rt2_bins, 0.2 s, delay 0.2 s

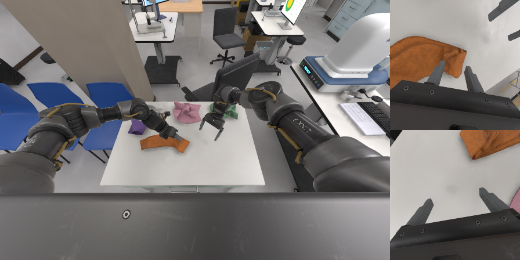R 535 -84 855, -38 33 -86, 64 77 1, 108. L 490 109 878, 2 -43 -90, -47 -80 37, 47. Base. Camera 120 0 1553, 53 0 -85, 0 -100 0

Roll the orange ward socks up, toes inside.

0 128 128 128 128 128 128 4 119 114 125 150 117 125 136 128 128 128
